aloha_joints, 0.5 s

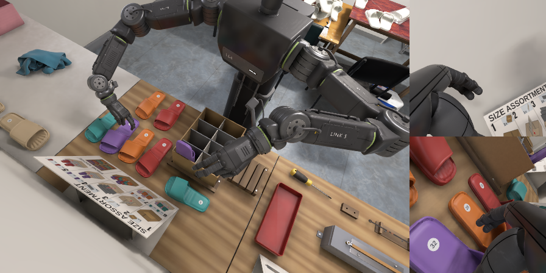R joints 71 50 -100 65 133 -59 -111, 533 -281 862, 17 4 -99, -21 98 0, 81, tips 12 -8 104, 20 87 105, 5 86 105, -9 34 55, -18 33 50. L joints 107 67 -94 117 62 -42 73, 568 189 1228, 35 -47 -81, -92 -4 -38, 62, tips 13 -4 104, 20 -77 106, 5 -79 105, -8 -34 55, -18 -32 50. Torso joints 785. Base. Camera 759 282 1690, -44 -26 -86, -65 75 11
[1.872, 1.172, -1.643, 2.043, 1.084, -0.733, 1.270, 0.77, 0.013, -0.004, 0.104, 0.020, -0.077, 0.106, 0.005, -0.079, 0.105, -0.008, -0.034, 0.055, -0.018, -0.032, 0.050, 1.244, 0.872, -1.739, 1.137, 2.313, -1.028, -1.940, 1.00, 0.012, -0.008, 0.104, 0.020, 0.087, 0.105, 0.005, 0.086, 0.105, -0.009, 0.034, 0.055, -0.018, 0.033, 0.050, 0.785, 0.000, 0.000, 0.000]

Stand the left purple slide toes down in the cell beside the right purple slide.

[1.911, 0.968, -1.613, 1.985, 1.103, -1.016, 1.757, 0.42, 0.013, -0.017, 0.105, 0.020, -0.065, 0.105, 0.005, -0.063, 0.106, -0.008, -0.034, 0.055, -0.017, -0.032, 0.050, 1.150, 0.786, -1.742, 0.981, 2.371, -1.006, -2.066, 0.85, 0.012, -0.001, 0.104, 0.020, 0.079, 0.105, 0.005, 0.081, 0.105, -0.009, 0.034, 0.055, -0.018, 0.033, 0.050, 0.786, 0.000, 0.000, 0.000]
